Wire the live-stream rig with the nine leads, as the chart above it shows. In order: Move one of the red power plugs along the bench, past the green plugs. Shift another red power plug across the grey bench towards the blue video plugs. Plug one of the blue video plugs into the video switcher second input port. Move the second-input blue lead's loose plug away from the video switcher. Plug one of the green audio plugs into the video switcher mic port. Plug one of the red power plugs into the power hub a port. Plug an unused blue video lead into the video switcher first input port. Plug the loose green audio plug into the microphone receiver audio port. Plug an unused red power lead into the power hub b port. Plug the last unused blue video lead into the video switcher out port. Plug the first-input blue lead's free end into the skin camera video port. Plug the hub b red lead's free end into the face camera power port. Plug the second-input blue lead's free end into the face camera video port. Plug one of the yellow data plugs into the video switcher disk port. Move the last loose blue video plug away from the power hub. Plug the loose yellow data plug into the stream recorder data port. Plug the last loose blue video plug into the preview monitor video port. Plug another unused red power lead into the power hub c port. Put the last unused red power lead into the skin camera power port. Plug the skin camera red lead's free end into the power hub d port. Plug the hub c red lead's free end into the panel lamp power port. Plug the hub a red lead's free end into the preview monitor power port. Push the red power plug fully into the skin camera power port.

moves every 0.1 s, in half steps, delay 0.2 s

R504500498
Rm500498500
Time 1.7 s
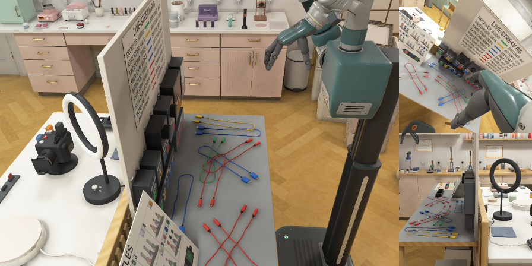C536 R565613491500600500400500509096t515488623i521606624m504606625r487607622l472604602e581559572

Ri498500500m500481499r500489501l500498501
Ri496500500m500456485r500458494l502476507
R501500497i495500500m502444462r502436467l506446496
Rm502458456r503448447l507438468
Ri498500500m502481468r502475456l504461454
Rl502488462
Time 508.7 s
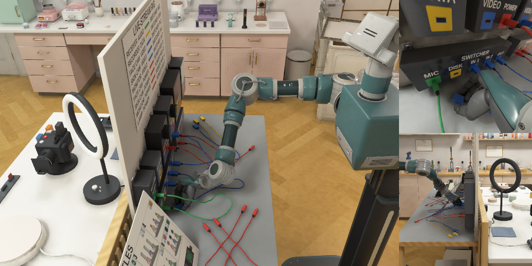C536 R477738473461587470439500579021t521517624i521560625m505546618r490540566l479539560e539653531

hold
R503498497506496493500
R501498493508492488500m500500501
R501496493507494491500
R501498497
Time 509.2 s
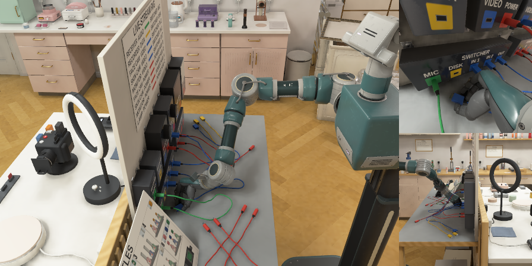C536 R477739473462588470438500578021t521517624i521560625m504546617r490540566l479539560e539653531

hold
hold
Rt501499501i500495500m500502502
hold
hold
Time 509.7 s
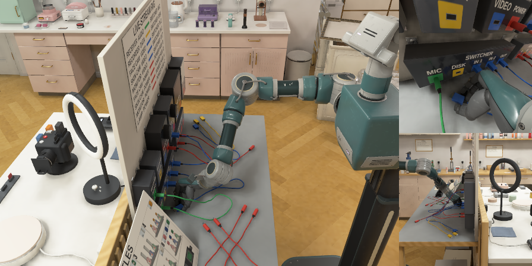C536 R477738472467590472436500577021t521517624i521560625m504546618r490540566l479539560e539652530

Rt501500500i500498500m501503502
Rm501504502
Rm501505503
Rm500506503
Rm499505503
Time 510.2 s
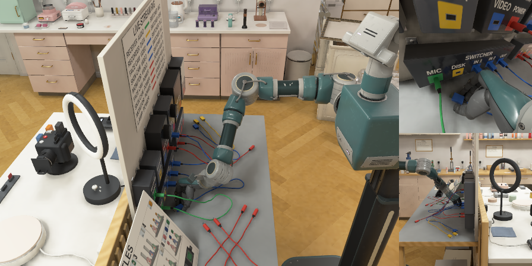C536 R477738472467590472436500577020t522516625i521555626m505547619r490540566l479539560e539652530

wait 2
Rt498512501m499503502
Rt498511501m499502502
Rt499512500m499501502
Rt500515498m500500501
Rt499517497i500497498m501499501
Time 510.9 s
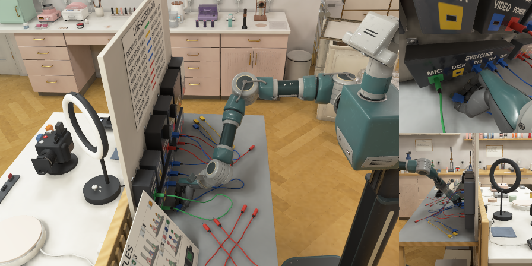C536 R477738472467590472436500577014t521523626i521555626m504549620r490540566l479539560e539652530

Rt498518496i500495498m501498500
Rt499520495i500492497m501498499
Rt500521495
Rt501521494i499493498
hold
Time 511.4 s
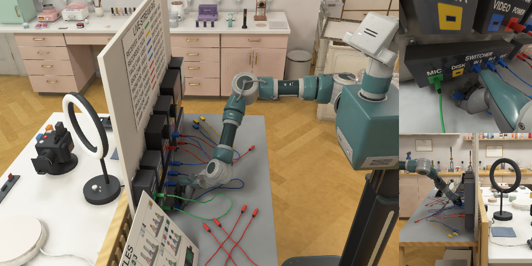C536 R477738472467590472436500577011t522528626i521558626m505549621r490540566l479539560e539652530

hold
R502498499
R502494499
R504490498
R506484498t496507499
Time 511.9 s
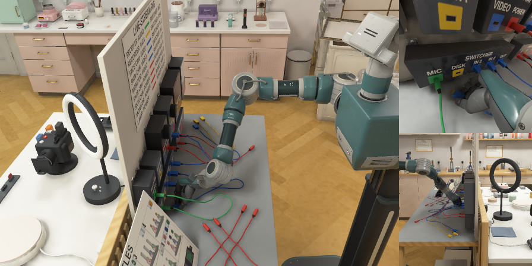C536 R477738472467590472436500577010t524530626i521560627m505550621r490540566l479539560e539652530

R511476500t493512498
R515474500t494516496
R511482500t495520495i500493498
Rt498523493
Rt499525491
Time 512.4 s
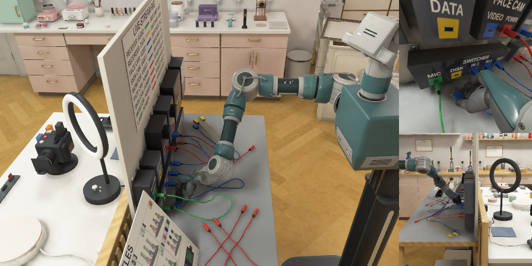C536 R478734473467590472436500577011t522529626i521559627m505550621r490540566l479539560e539649532

hold
hold
hold
R511472500500506500500
R520444502501516502500
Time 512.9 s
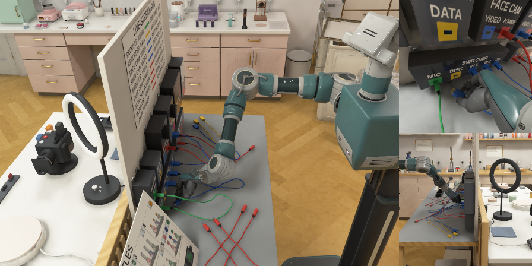C536 R479733473467590472436500577010t523534625i522563628m505553623r490540566l479539560e539648532

R526424511501526502500
R527422519503534501500
R522424526505536502500e502456490
R520430528508538503500e503462492
R519432531507538501500e503468492
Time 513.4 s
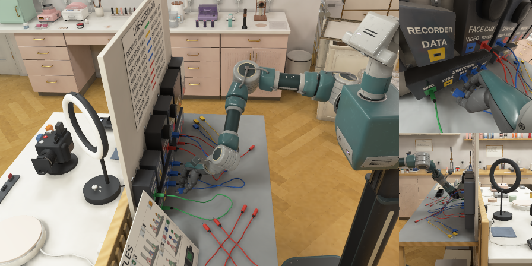C536 R483719476462590479450499587010t523534625i522563628m505553623r490540566l479539560e540641533

R518434532507538501500
R505438533507536501500
R493448531504532500500
R477466527502522499500
R467482520502512499500
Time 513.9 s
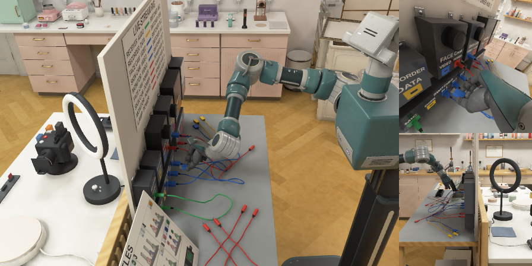C536 R486701485456590498482493598009t523534625i522564628m505553623r490540566l479539560e541631531

R476492510
R493496503501502502500
R502498499
hold
hold
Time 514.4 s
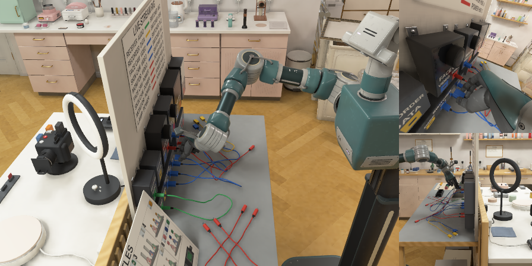C536 R480697490456590504493492599009t523534625i522564628m505553623r490540566l479539560e541630530

hold
hold
R503500497
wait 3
R489500500500500494500
R477500501500502489500
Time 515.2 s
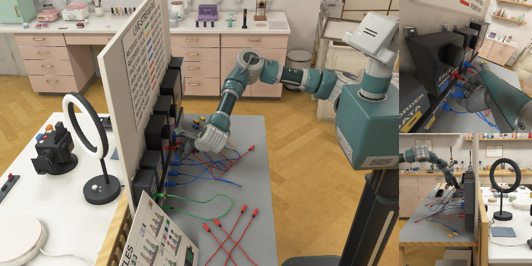C536 R480697490456590504493492599009t523534625i522564628m505553623r490540566l479539560e541630530

R473500503501502491500
R478498500
R485498500
R489498500
R494500500
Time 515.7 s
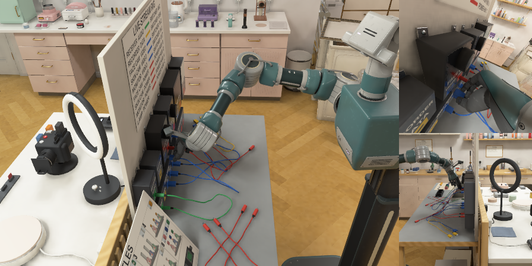C536 R475697491461592505494492599009t523534625i522564628m505553623r490540566l479539560e540632528

R497500499
hold
R497498499
hold
hold
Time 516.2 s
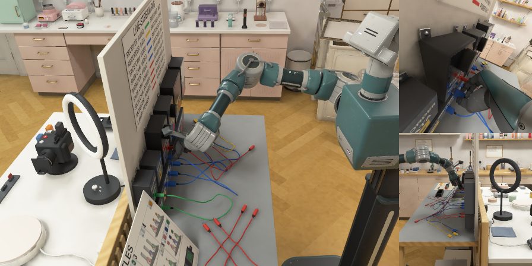C536 R474697491461592505494492599010t522534625i521563628m505554623r490540566l479539560e540632527

R501498497
R506498498
R508500499
R508502499
R502500499
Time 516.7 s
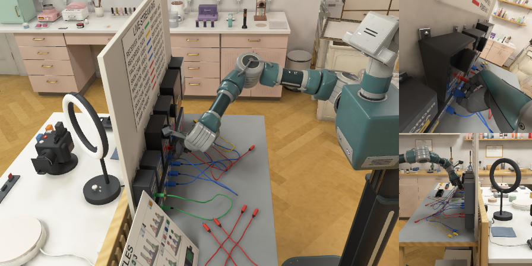C536 R474697491461592505493492599010t522534625i521564628m505554623r490540566l479539560e540632527

R497500499
R496500500
R496498500
hold
hold
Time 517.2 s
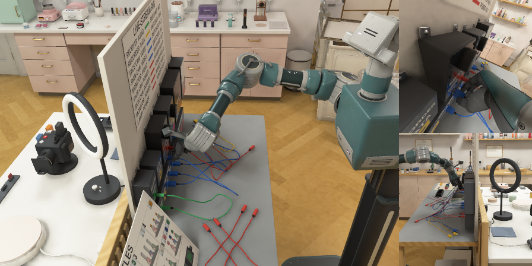C536 R474698491461592505493492599010t522534625i521564628m505554623r490540566l479539560e540632527

R497500499
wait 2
R496498500
hold
R493498499
R491498499t499504500m500494497
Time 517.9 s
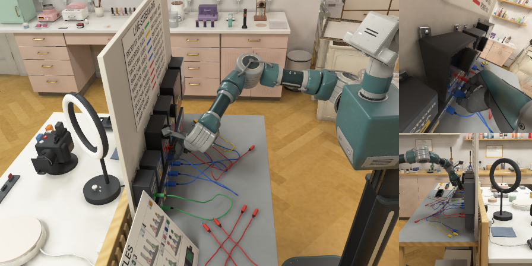C536 R473698491461592505493492599010t522534625i521563628m505554623r490540566l479539560e540633527

Rt498505499
Rt499508498m500495498
Rt501515496i500494498m500499500
Rt502520494
Rt503522493m500501500
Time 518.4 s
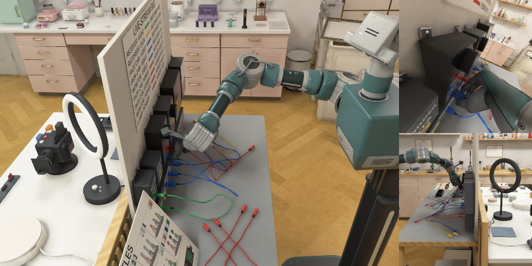C536 R473698491461592505494492599011t522530626i521560627m505550622r490540566l479539560e540633527

R495496498
R493494499
R488492498
R487492499
R488494498
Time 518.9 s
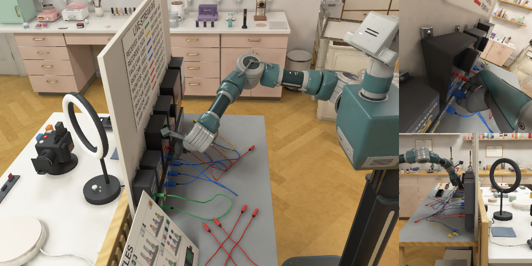C536 R473697491462592505493492599010t522533625i522563627m504553622r490540566l479539560e540633526

hold
hold
R488496498
R484494498
R482494499
R481496497t499504499
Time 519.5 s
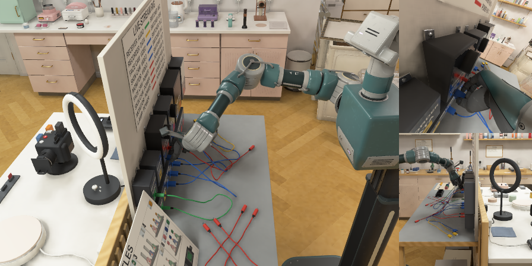C536 R472697491462592505494492599010t522533625i522563627m504553622r490540566l479539560e540633526

R486498497t498507499
Rt497509498
Rt499514496i500493498
Rt501517494
Rt502518493
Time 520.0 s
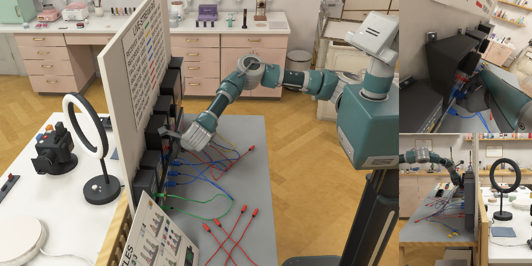C536 R471697491462592505494492599011t522531626i522562627m504552621r490540566l479539560e540633525

R495498498
R500500500
hold
R500498500
Rt498505500
Rt496508500
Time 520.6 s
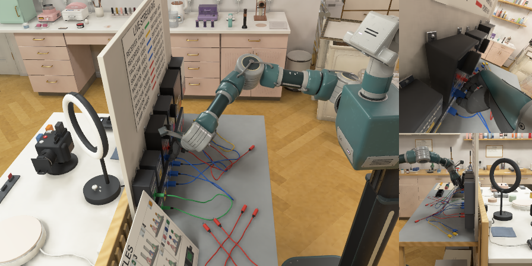C536 R471697491462592505494492599010t523533625i522563627m504553621r490540566l479539560e540633525

Rt501496500i500506500m500506501
Rt506494498i500505500m500506500
Rt508496498i499505500
Rt505495497i500504500m501507502
Rt498494500i500502501m501509504
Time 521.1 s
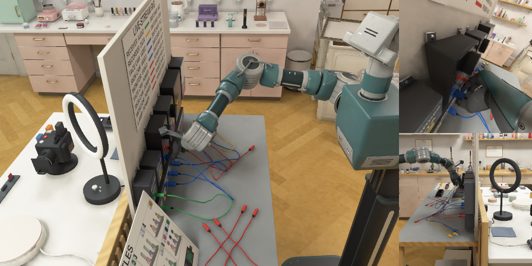C536 R471697491461592505494492599013t522531626i522565627m504553621r490540566l479539560e540633526

Rt496495500m501509504
Rt496497501i500499500m500509504
Rm500509504
Rm499509504
Rm498508504
